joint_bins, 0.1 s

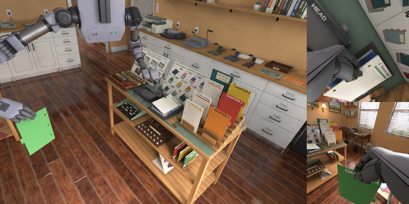R joints 4 65 81 118 -77 -41, 419 -480 307, -18 49 -85, 81 56 15, 0, tips 15 42 124, 21 54 125, 5 52 125, -12 43 56, -28 41 50. L joints -42 20 103 -1 -31 -152, 248 429 59, 91 17 -37, 37 4 93, 0, tips 15 -42 124, 21 -54 125, 5 -53 125, -12 -43 56, -28 -40 51. Torso joints 628. Base. Camera 1236 -381 867, -68 48 -56, 53 85 8

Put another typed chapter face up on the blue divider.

128 128 128 128 128 128 1 128 128 128 128 128 128 128 128 128 128 128 128 128 128 128 130 128 130 132 119 124 0 128 128 128 128 128 128 128 128 128 128 128 128 128 128 128 128 128 128 128
